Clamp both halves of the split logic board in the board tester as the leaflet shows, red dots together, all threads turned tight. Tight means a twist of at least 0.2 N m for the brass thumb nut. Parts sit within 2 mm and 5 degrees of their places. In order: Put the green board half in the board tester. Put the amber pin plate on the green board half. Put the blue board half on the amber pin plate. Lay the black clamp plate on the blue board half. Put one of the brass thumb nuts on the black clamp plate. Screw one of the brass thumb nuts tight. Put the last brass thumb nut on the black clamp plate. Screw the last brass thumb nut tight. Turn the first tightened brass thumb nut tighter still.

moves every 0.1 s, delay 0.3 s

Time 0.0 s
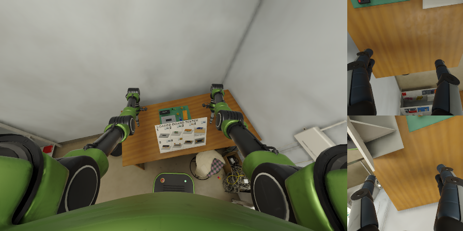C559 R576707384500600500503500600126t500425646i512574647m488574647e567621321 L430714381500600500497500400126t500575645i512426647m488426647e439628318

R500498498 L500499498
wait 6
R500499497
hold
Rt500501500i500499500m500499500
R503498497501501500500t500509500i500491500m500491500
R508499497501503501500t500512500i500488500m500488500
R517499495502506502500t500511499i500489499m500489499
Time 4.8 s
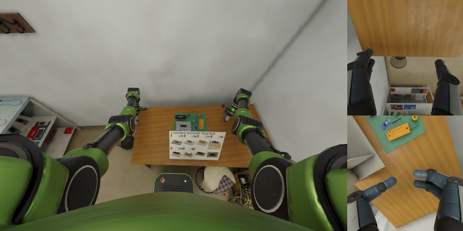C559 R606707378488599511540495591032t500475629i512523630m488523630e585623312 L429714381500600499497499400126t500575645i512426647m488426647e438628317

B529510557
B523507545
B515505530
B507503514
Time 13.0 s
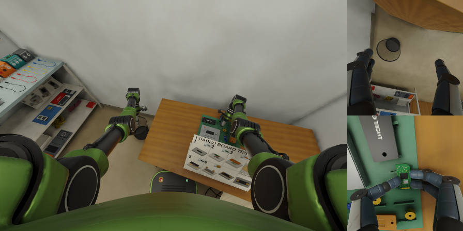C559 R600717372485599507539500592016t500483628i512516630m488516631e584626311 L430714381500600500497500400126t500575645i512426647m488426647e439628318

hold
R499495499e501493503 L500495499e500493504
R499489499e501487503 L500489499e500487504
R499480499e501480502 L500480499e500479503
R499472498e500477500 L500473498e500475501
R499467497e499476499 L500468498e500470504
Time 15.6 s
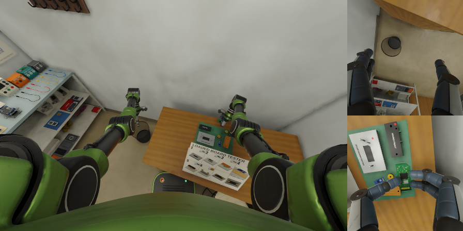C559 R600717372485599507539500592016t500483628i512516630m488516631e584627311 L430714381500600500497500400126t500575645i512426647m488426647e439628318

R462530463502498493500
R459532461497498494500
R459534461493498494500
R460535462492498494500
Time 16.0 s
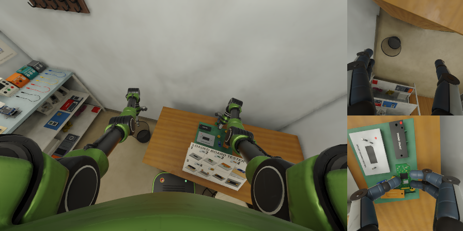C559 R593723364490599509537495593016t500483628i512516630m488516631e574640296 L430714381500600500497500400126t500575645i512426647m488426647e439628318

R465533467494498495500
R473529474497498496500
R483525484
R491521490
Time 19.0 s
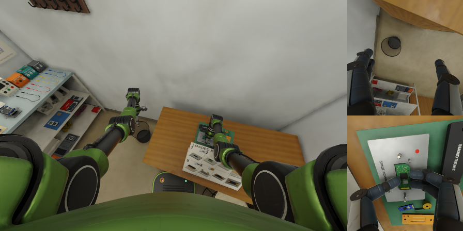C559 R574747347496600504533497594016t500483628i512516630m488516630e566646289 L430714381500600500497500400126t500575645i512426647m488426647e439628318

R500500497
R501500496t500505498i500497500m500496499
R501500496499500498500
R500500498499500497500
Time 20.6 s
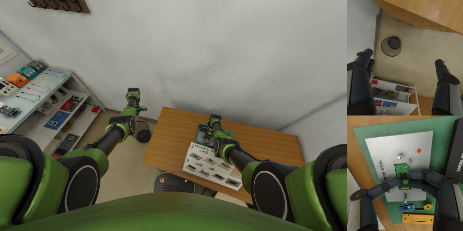C559 R574748347500600499533502594017t500483629i512516630m488516630e566643295 L430714381500600500497500400126t500575645i512426647m488426647e439628318

L500499499
Rt500497501i500503501m500503501
hold
hold
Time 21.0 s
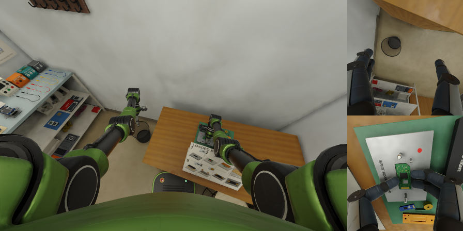C559 R574748347500600498533502594024t500480628i512520630m488520630e566643295 L430714382500600500497500400126t500575645i512426647m488426647e439628318

hold
R500499498
R499499498
R499499497
R499499497t500499501
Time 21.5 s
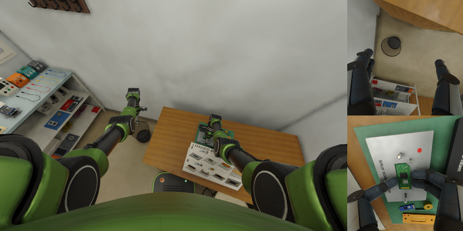C559 R574748347500600498533502594026t500478628i512521630m488521630e566643295 L430714382500600500497500400126t500575645i512426647m488426647e439628318

R499499496
R499499496
R499500496i500499500m500499500
hold
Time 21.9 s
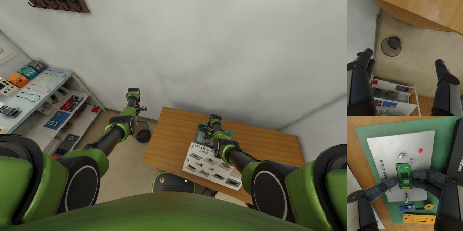C559 R574748346500600498533502594028t500477629i512522631m488522631e566644293 L430714382500600500497500400126t500575645i512426647m488426647e439628318

Rt500500501
Ri500499500
hold
hold
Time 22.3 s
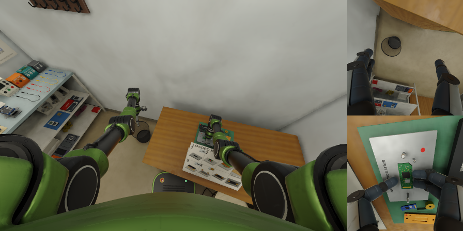C559 R574748346500600498533502594027t500478629i512521631m488522631e566644293 L430714382500600500497500400126t500575645i512426647m488426647e439628318

R500492499
R500484499t500499500
R503474500500497500500t500500499
R508471499499492500500t500497500i500504500m500504500
R524476499498478500500t500491500i500509500m500509500
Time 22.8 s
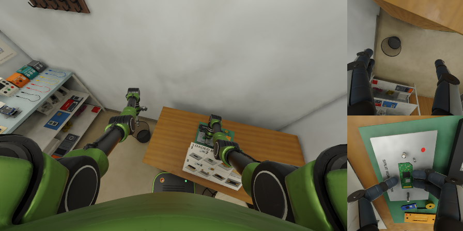C559 R574746346500600498533502594027t500478630i512521631m488521631e565645290 L430714382500600500497500400126t500575645i512426647m488426647e439628318

R539486499497465499500
R553495500496452499500
R559499500494446498500t500498500
R563501499494442497500
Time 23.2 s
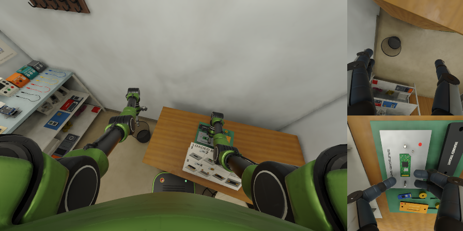C559 R580738346500600497513503599040t500471629i512528631m488528631e566646288 L430714382500600500497500400126t500575645i512426647m488426647e439628319

R563501498495442496500
R560501497496444495500
R556501497496448495500
R545500498497458495500
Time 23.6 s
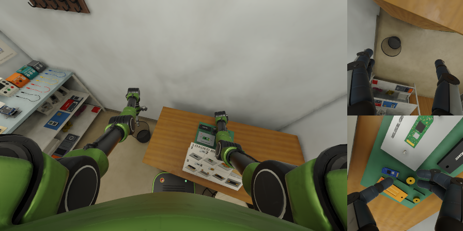C559 R601738346505600493450509586044t500469629i512530631m488530631e568645290 L430714381500600500497500400126t500575645i512426647m488426647e439628318

R532501498498469496500
R518500499500482497500
hold
hold
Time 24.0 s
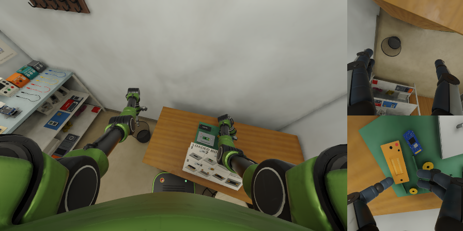C559 R617739346513599493414515549044t500469629i512530631m488530631e569647285 L430714382500600500497500400126t500575645i512426647m488426647e439628319

hold
hold
hold
hold
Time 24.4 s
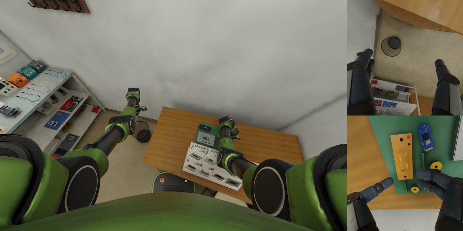C559 R620739345515599495411516543044t500469629i512530631m488530631e569648283 L430714382500600500497500400126t500575645i512426647m488426647e439628318

R501506499
R502512499
R503519499
R503521499
R502519498500500499500
R502514498
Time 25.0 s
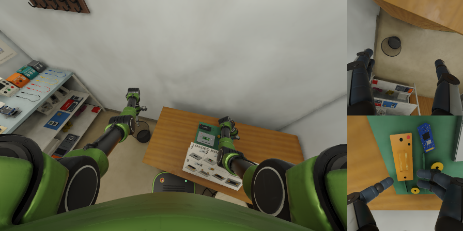C559 R620742345515599495411516543044t500469629i512530631m488530631e570647285 L430714382500600500497500400126t500575645i512426647m488426647e439628318

R502510498
R501509498
hold
hold
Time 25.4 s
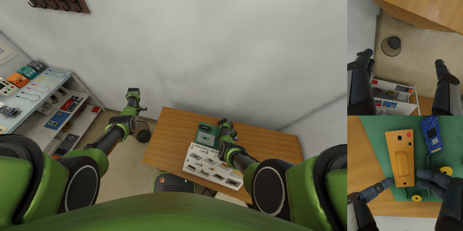C559 R621748345516599494411517543044t500469629i512530631m488530631e572644291 L430714382500600500497500400126t500575645i512426647m488426647e439628318

hold
Rt500504500i500496500m500495500
Rt500505500i500495500
Rt500505500i500495500m500495500
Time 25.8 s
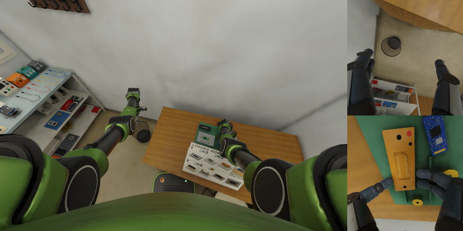C559 R621750345516599495411517543044t500469629i512529631m488530631e573643293 L430714382500600500497500400126t500575645i512426647m488426647e439628318

R500499499t500499500i500498500m500500499
Rt500503499i500498499m500497499
Rt500504498
Ri500498499
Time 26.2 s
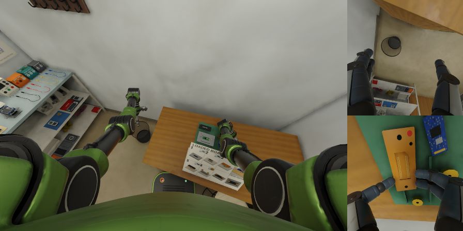C559 R621750345516599495411517543037t500473630i512526631m488526631e573643293 L430714382500600500497500400126t500575645i512426647m488426647e439628318

Ri500497499m500497499
hold
Rt500502500
Rt500502500m500497499
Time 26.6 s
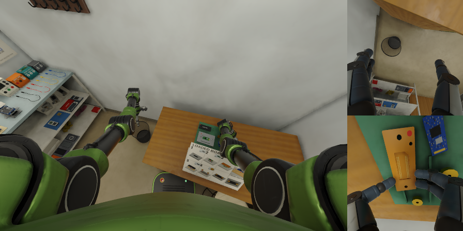C559 R621750345516599495411517543035t500474628i512526630m488526630e574643293 L430714382500600500497500400126t500575645i512426647m488426647e439628318

hold
Rt500504499i500496499m500496499
hold
R500499498
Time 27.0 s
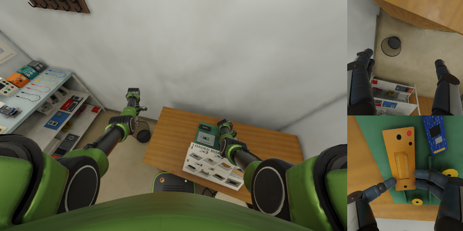C559 R621750345516599495411517543033t500475628i512525630m488525630e574643293 L430714382500600500497500400126t500575645i512426647m488426647e439628318

Rt500505498i500495498m500495498
hold
R500498498t500507497i500494498m500494498
R500497498
R500491498
R500484499t500509497i500493498m500493498
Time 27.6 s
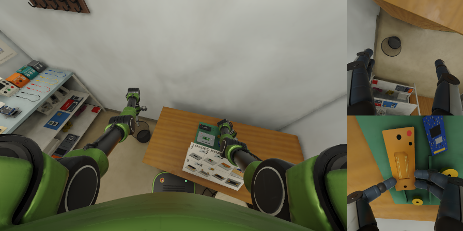C559 R621750345516599494411517543033t500475628i512525630m488525630e573643293 L430714382500600500497500400126t500575645i512426647m488426647e439628318

R499477499
R498472499501502500500
R492471498501507501500
R485474498501515502500
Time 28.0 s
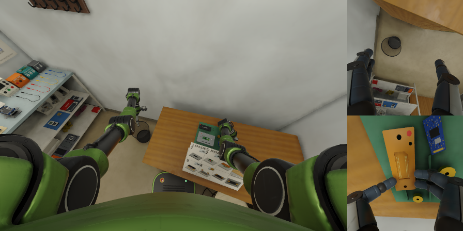C559 R621746345516599495411517543033t500475628i512525630m488525630e571646288 L430714382500600500497500400126t500575645i512426647m488426647e439628318

R472483499502528503500
R461492500503540504500
R451498500504549505500
R447500499504554505500
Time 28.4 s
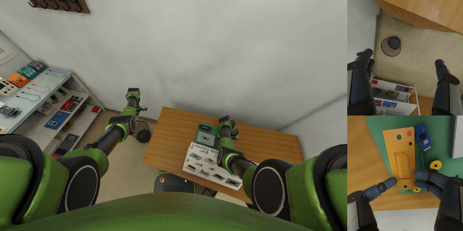C559 R617737345513599494419514557033t500475629i512525631m488525631e569648284 L430714382500600500497500400126t500575645i512426647m488426647e439628319

R445500498505556505500
R445501497506557504500
R447501497506554503500
R451502497505549502500
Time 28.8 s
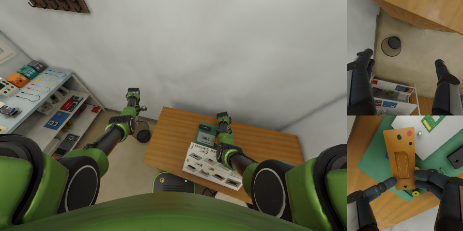C559 R599737345505600495465507593033t500475629i512525631m488525630e569646288 L430714382500600500497500400126t500575645i512426647m488426647e439628318

R462505497504538501500
R474508498503526501500
R487507498502514501500
hold
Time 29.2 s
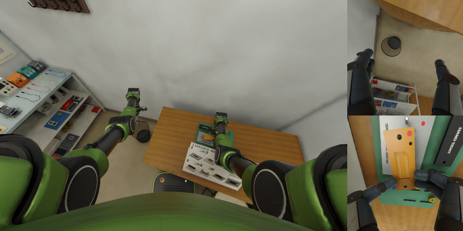C559 R583738345502600500522500598033t500475629i512525631m488525630e566648285 L430714382500600500497500400126t500575645i512426647m488426647e439628318

hold
hold
hold
hold
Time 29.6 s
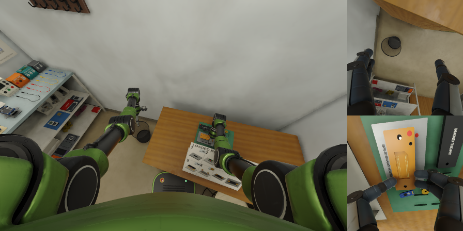C559 R579740344501600501534498594033t500475629i512525631m488525630e566648283 L430714382500600500497500400126t500575645i512426647m488426647e439628318

Rt500509495i500492497
hold
hold
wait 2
R500500499499500501500
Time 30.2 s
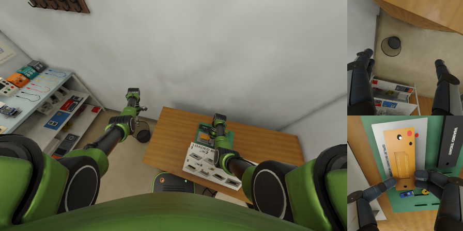C559 R579740344501600501534498594033t500475628i512525631m488525631e566648283 L430714382500600500497500400126t500575645i512426647m488426647e439628318

R500501500498500502500
R501502500
R501502500
R500503499
R500504499
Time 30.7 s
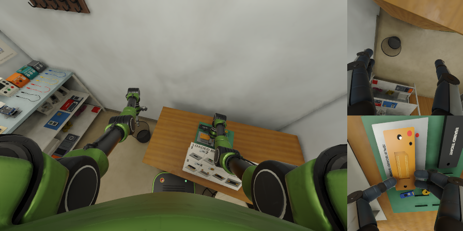C559 R579740345500600500534500594033t500475628i512525631m488525631e566647285 L430714382500600500497500400126t500575645i512426647m488426647e439628318

R499506499
R500507499
R500507499
R500507499
